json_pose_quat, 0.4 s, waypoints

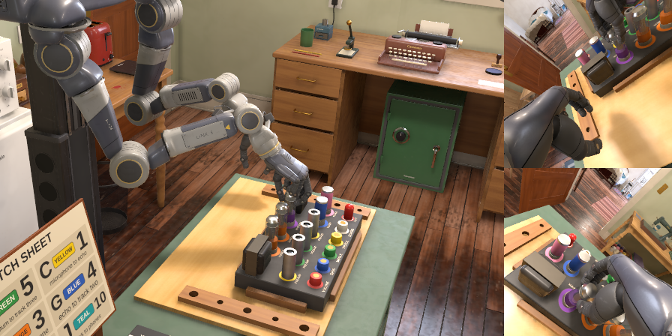R 527 22 972, 1 2 -100, 99 13 1, 24, tips 15 27 124, 24 65 125, 6 65 125, -10 43 56, -22 41 51. L 381 169 958, 0 0 -100, -100 0 0, 47, tips 15 -15 124, 23 -78 125, 6 -78 125, -10 -40 66, -21 -39 59. Base. Camera 894 -1287 1754, -30 83 -46, 93 37 6
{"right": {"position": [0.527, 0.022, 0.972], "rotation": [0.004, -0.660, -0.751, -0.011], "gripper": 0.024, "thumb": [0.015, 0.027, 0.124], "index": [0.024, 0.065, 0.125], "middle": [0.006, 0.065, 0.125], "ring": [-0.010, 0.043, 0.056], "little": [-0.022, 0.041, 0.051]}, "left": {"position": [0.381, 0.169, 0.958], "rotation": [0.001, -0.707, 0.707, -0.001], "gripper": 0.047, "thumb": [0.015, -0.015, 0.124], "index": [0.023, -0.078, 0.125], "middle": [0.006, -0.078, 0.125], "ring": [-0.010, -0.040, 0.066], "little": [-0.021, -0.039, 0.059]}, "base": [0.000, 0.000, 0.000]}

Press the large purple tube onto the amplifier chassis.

{"right": {"position": [0.527, 0.023, 0.977], "gripper": 0.009, "thumb": [0.017, 0.047, 0.118], "index": [0.022, 0.055, 0.122], "middle": [0.006, 0.057, 0.122], "ring": [-0.011, 0.044, 0.056]}, "left": {"position": [0.380, 0.169, 0.958], "index": [0.024, -0.078, 0.125], "ring": [-0.010, -0.041, 0.066]}}
